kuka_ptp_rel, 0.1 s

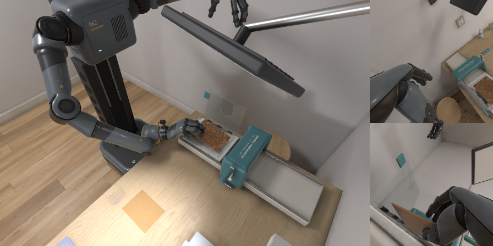R joints 44 39 -83 67 -99 -53 169, 630 -10 90, 77 50 -39, 33 21 92, 20, tips 17 28 123, 25 65 125, 6 65 124, -14 65 120. L joints 73 71 -35 115 76 -97 55, 569 197 484, 0 0 -100, -100 0 0, 96, tips 17 13 122, 29 -106 123, 6 -107 125, -18 -107 121. Torso joints 655. Camera 958 -489 790, -44 51 -74, 77 63 -2

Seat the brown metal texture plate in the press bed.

R: PTP_REL {A1 0.01, A2 0.84, A3 0.17, A4 1.53, A5 1.24, A6 1.95, A7 -1.01}
R: GRIP(19.3)
